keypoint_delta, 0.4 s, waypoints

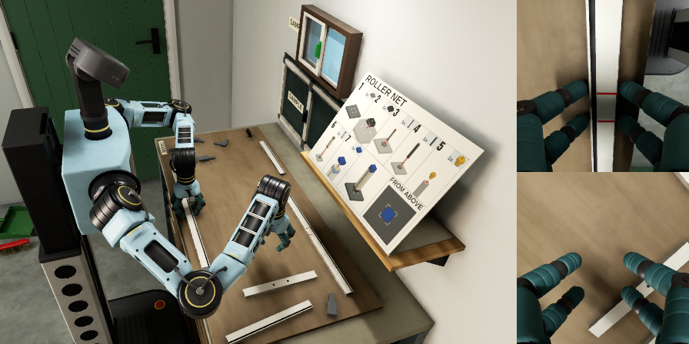R 89 823 782, 7 98 18, 90 1 -43, 37, tips 19 -27 131, 19 26 131, -19 26 131, -19 -27 131. L -192 911 987, 0 100 0, -94 0 -34, 28, tips 19 23 130, 19 -22 130, -19 -22 130, -19 22 130. Base. Camera 937, 3 60 80, 100 -6 0

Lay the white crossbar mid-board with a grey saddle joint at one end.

R530547446513504492460503429t500500500i500500500m500500500r500500500 L501466507493500493506500501t500503501i500496501m500496501r500504501 B500500500
